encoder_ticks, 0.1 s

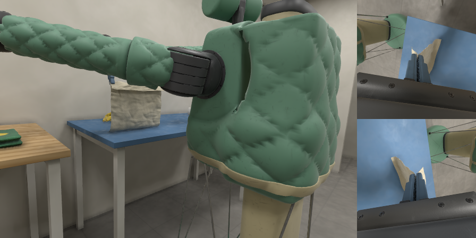R joints 120 39 -108 109 130 -92 -25, 640 -116 1067, -34 0 -94, -94 0 34, 2. L joints 104 49 -88 112 -58 106 -22, 631 202 1068, -35 0 -94, 94 0 -35, 2. Torso joints 545. Base. Camera -346 670 1040, 71 -69 -14, -69 -72 4
3416,2489,814,3289,3526,996,1759,2,3237,2606,1042,3319,1386,3259,1796,2,545,0,0,2048

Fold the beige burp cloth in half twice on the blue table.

3440,2493,827,3292,3553,975,1768,5,3294,2608,1015,3323,1427,3257,1799,4,545,0,0,2048
